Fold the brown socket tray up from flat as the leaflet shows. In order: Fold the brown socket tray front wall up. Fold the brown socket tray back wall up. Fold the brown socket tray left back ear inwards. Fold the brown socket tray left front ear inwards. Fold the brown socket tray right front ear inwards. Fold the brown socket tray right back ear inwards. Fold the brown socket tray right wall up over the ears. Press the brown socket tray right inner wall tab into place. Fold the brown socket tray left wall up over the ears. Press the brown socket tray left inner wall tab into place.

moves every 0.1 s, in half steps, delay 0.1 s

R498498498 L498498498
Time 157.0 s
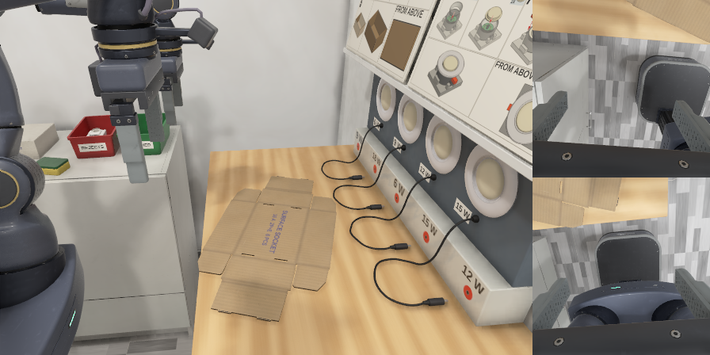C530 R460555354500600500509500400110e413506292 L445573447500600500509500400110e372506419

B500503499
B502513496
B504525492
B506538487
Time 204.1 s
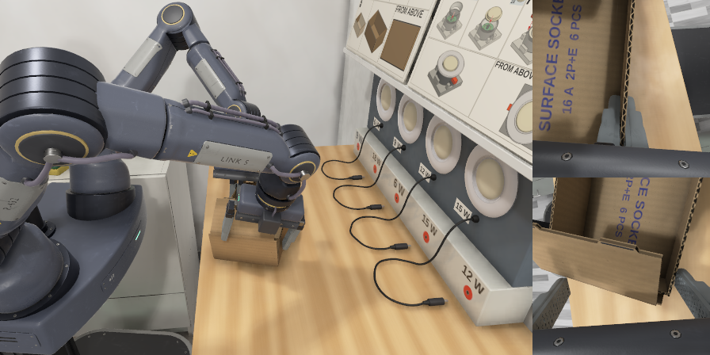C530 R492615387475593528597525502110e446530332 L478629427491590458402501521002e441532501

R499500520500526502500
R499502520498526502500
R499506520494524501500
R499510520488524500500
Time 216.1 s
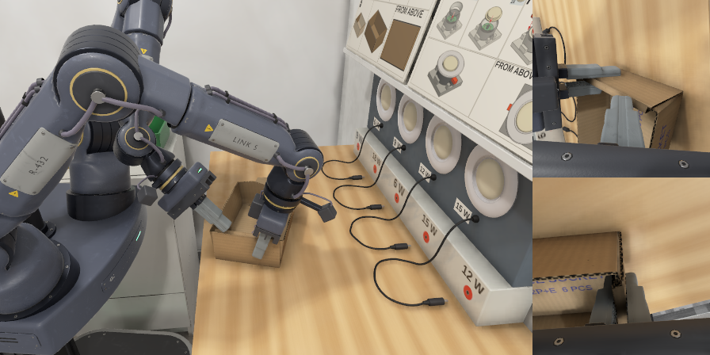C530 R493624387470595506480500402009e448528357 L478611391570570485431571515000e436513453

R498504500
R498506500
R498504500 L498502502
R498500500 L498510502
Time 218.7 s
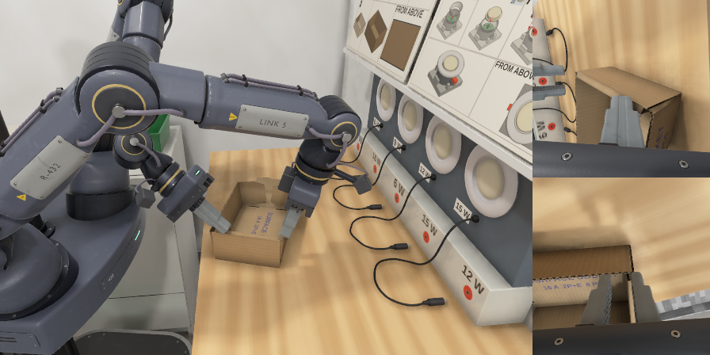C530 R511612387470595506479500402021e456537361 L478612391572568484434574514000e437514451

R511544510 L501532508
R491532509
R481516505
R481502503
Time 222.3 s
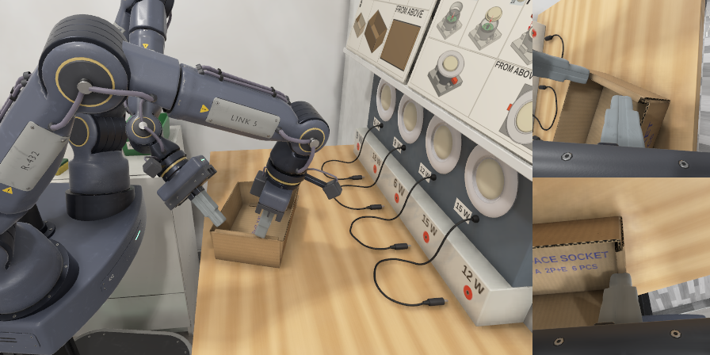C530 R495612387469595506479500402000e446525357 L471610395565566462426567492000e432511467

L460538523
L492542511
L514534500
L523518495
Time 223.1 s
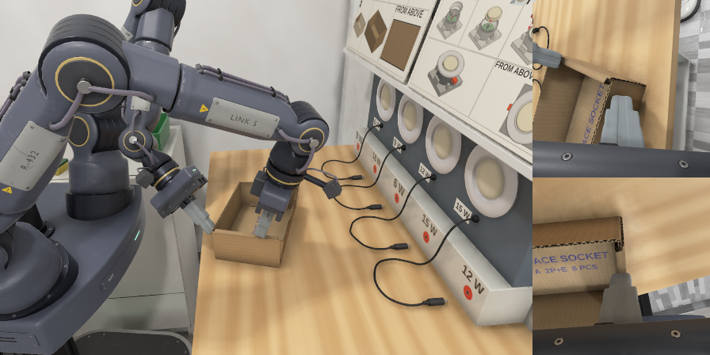C530 R495612387470595506479499402000e446525357 L470618397564567462426567492000e440516464

hold
R499536504
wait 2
L492496503
L479486505
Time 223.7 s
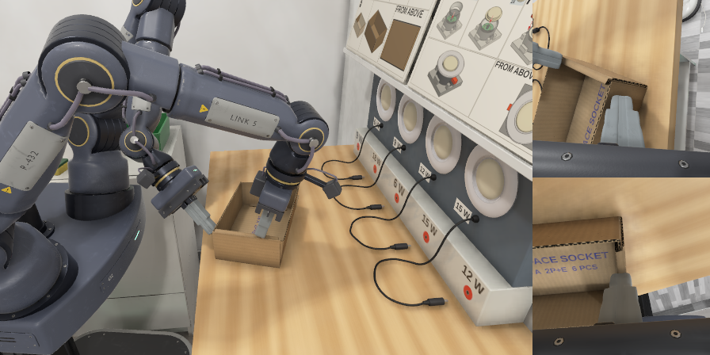C530 R495612387470595506479499402000e446525357 L469617397565567463426567492000e440516464

L478470501
L487458494
L512460484
L538470475
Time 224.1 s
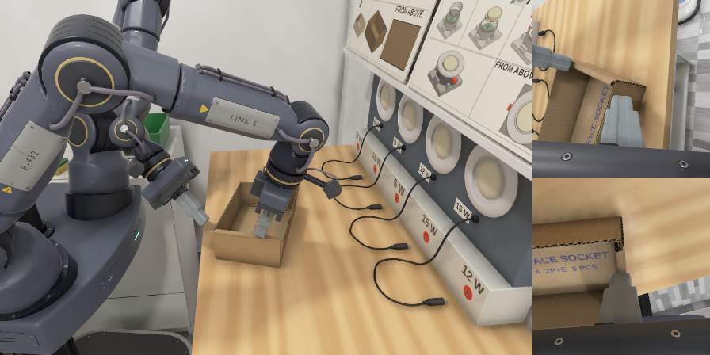C530 R495612387470595506479499402000e446525357 L467610396565566463426567492000e431511467

R499532504 L554490475
R500528502 L555506482
L538516489
L519516497
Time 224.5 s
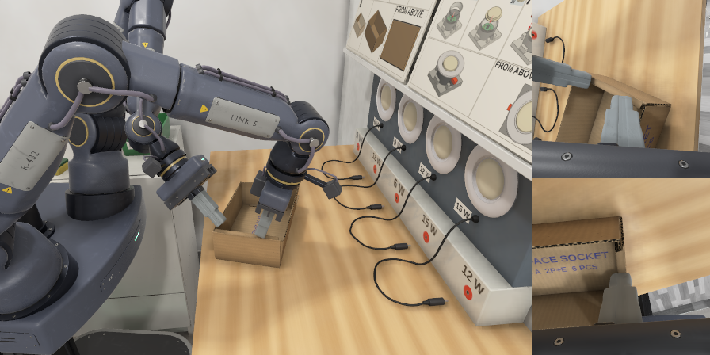C530 R495612387469595506479499402000e446525357 L478611391564567463426567492000e436513465

R500526502 L506516503
R500522502 L501516506
R500518502 L501520506
R500512500500500500529 L501522508
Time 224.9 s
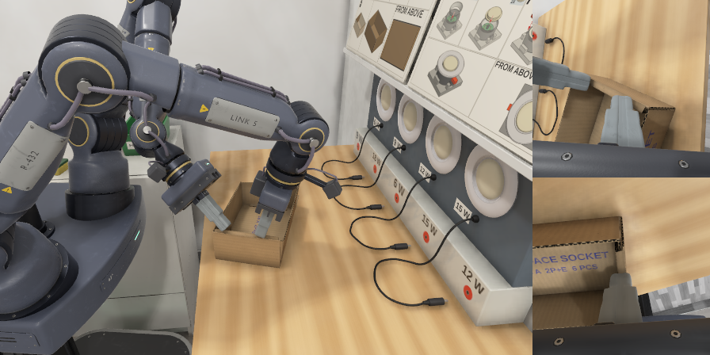C530 R495612387470595506479500402000e446525357 L478612391565565461427568491000e438515465

R503502496 L501522508
R503494494
R505488495 L501522508
R502488498
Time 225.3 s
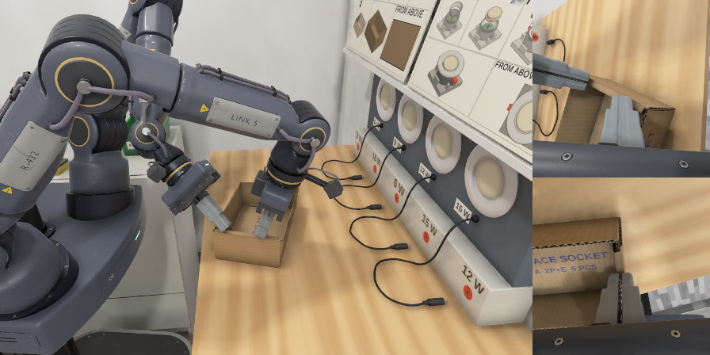C530 R495611386469595506479500402024e446525357 L478612391566565461427568491000e438515465

hold
R498502500
R498526500498500500500
R496550499494500501500
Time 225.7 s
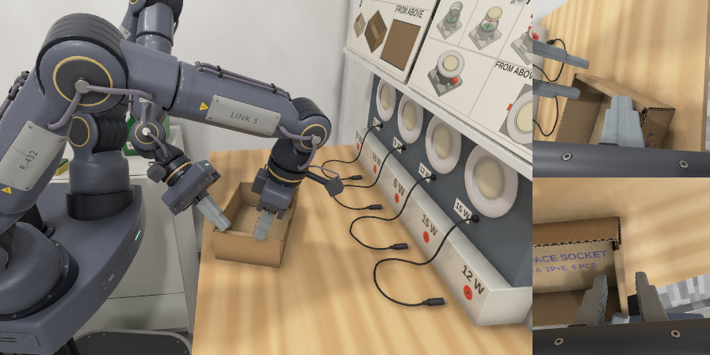C530 R495614386469595505479499402029e446525357 L478612391566565461427568491000e438515465

R490564501488500502500
R488562500488500502493
R488548500490500503500
R492532499494500501500 L503520508
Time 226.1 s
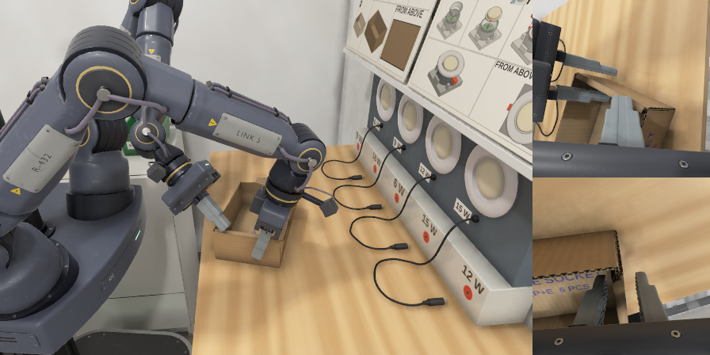C530 R493625386467595498479491403029e450530361 L478612391566565461427568491000e438515465

R496516499
hold
hold
R500498500500500500486
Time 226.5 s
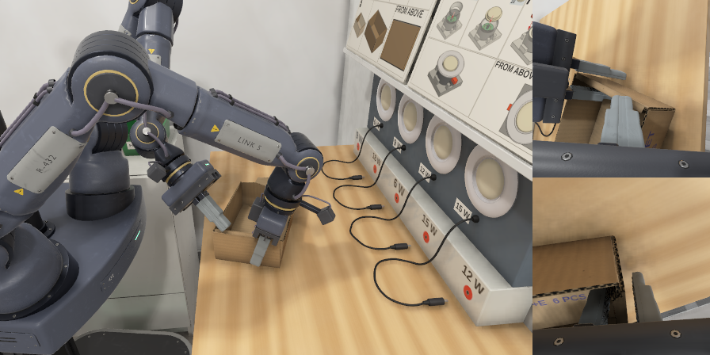C530 R493627386468595497479490403022e450530362 L478612391565565461427568491000e438515465

hold
hold
hold
hold
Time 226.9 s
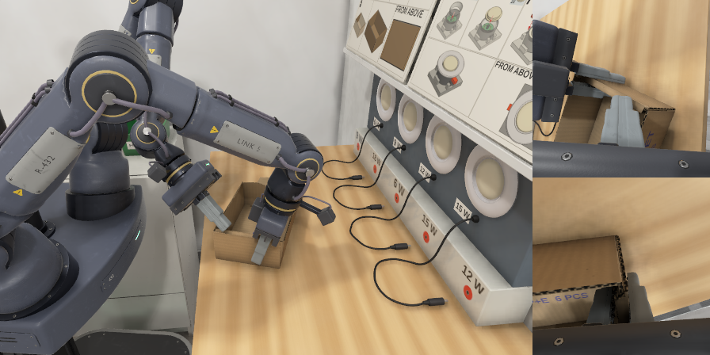C530 R493627386468595500479493403012e450530361 L478612391565565461427568491000e438515465

hold
R496498497492498501505
L501524508
L501528508
L501530508
L501534508
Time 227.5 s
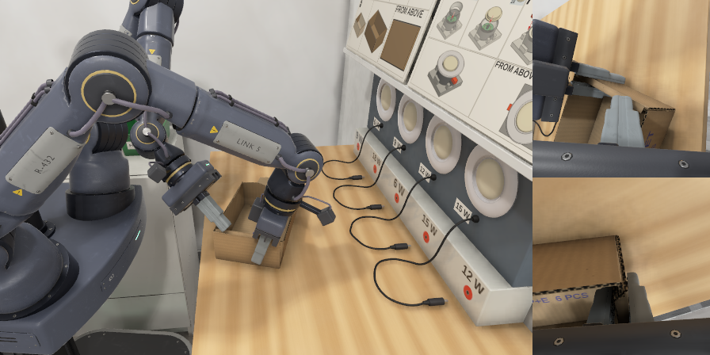C530 R493627386468595500479493403012e450530361 L478612391566564461428569491000e439515465

Le519512482
L501536508
hold
hold
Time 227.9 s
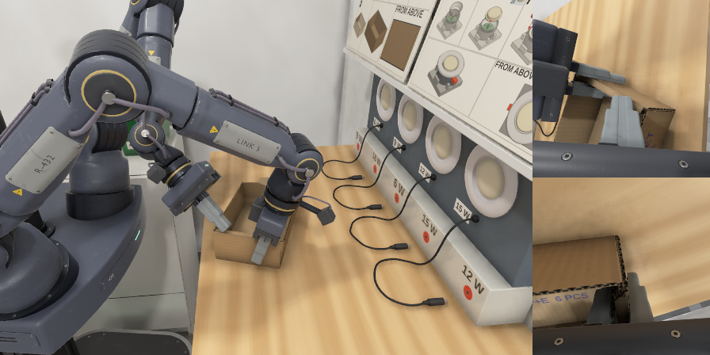C530 R493627386468595500479493403012e450530361 L478612391566563460428569491000e439515465

R496498497
hold
hold
R496498497493498503515
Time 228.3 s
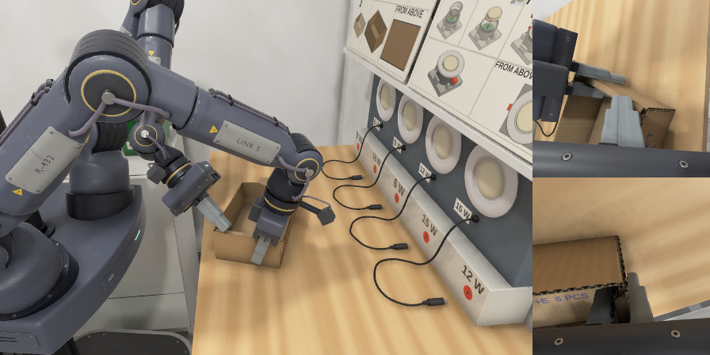C530 R493627386469595500479493403012e450530361 L478612391566563460428569491000e439515465

L501536508
hold
hold
hold
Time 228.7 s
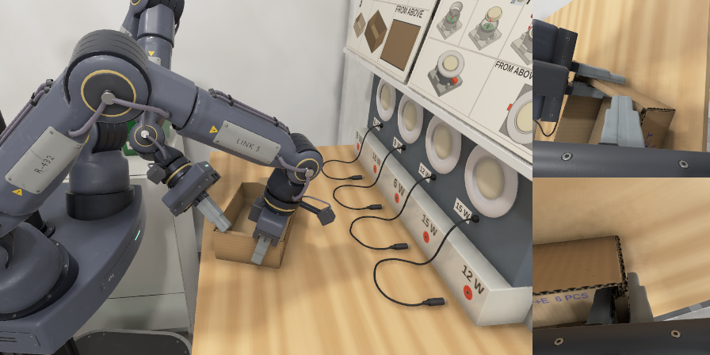C530 R492627386468595499479491403027e450530361 L478612391567563460429569491000e440515465

R502500502498498500485
R502500502502500500500
hold
R502500502502500498500
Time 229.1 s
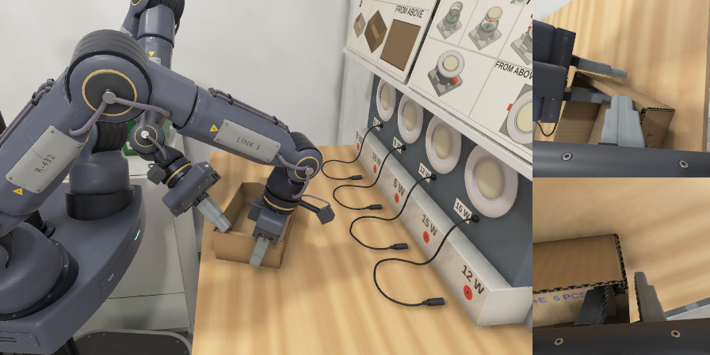C530 R493626386468595499479491403016e450530361 L478613391567563460429569491000e440515464

R500500500502500498500
R500500502504500501500
R500500502502500500500
R500500502502500498500
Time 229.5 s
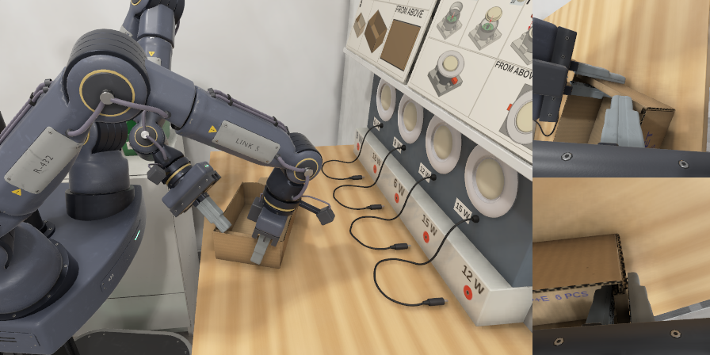C530 R493626386468595501479494402013e450530360 L478613391567563460428569491000e440515464

hold
R502500502502498500500
R502500502502498500500
R502500502502500500500
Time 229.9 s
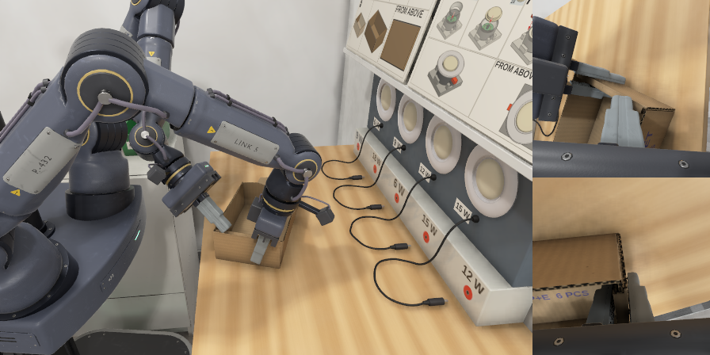C530 R493627387469595502480496402013e450530359 L478613391567563460428569491000e440515464

hold
hold
R500500500504500499500 L499510504
R500498500508502497488 L501488506507498509500
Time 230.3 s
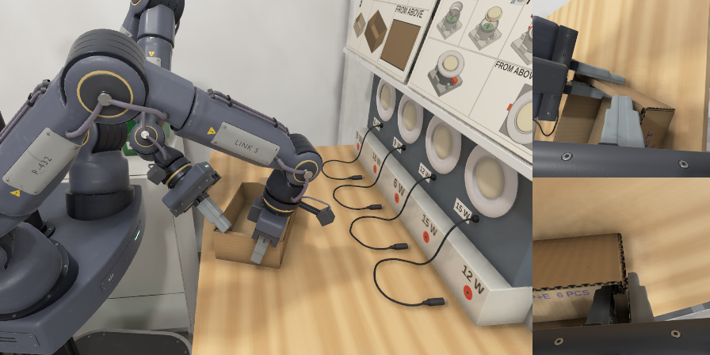C530 R493627387469595504479497402012e450529359 L478612391566564461428568491000e439515465

L506476531508502517500
L510470554509508523500
R496498499 L512474560505508523500
L513482552502508516500
